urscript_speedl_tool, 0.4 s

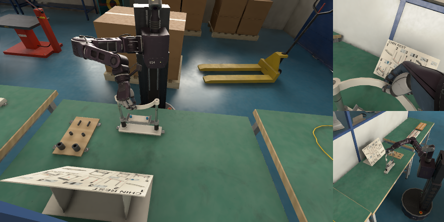R -118 488 477, 38 92 -9, -11 -5 -99, 1, tips 12 33 105, 18 46 105, 3 46 104, -8 34 55, -18 33 50. Base. Camera 741, 4 73 68, 100 -6 0

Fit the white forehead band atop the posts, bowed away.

speedl(in_tool([0.000, -0.001, -0.001, 0.00, 0.00, 0.00]), a=5)
rq_move(173)
set_thumb([0.001, -0.041, -0.001])
set_index([0.000, 0.038, 0.002])
set_middle([-0.002, 0.040, 0.003])
set_ring([0.000, 0.000, 0.000])
set_little([0.000, 0.000, 0.000])
set_base([0.000, 0.000, 0.000])
